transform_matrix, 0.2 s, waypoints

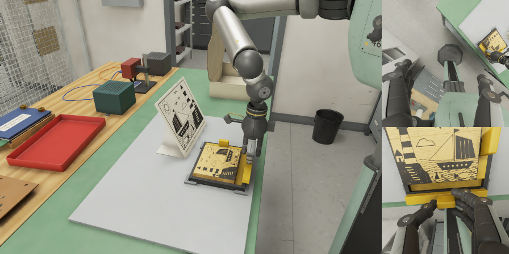R 284 -248 79, 1 0 -100, -63 -78 0, 32, tips 0 -24 145, 23 20 146, 0 26 147, -23 20 146. L 311 126 523, 0 0 -100, 0 -100 0, 126, tips 0 76 145, 23 -74 147, 0 -74 147, -23 -74 147. Base. Camera 728 335 611, -32 -79 -52, -92 38 -1
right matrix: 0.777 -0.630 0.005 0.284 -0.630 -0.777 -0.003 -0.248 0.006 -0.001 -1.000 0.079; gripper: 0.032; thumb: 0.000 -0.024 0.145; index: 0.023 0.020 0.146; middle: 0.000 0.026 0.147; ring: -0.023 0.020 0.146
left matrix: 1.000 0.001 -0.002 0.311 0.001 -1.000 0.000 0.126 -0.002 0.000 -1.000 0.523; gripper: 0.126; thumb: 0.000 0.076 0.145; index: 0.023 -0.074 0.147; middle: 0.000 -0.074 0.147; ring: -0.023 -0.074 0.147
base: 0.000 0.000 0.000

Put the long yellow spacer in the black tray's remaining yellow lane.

right matrix: 0.777 -0.629 0.005 0.284 -0.629 -0.777 -0.003 -0.248 0.006 -0.001 -1.000 0.079; gripper: 0.017; thumb: 0.000 -0.021 0.144; index: 0.023 0.019 0.146; middle: 0.000 0.019 0.145; ring: -0.023 0.021 0.146
left matrix: 1.000 0.001 -0.001 0.312 0.001 -1.000 -0.001 0.126 -0.001 0.001 -1.000 0.523
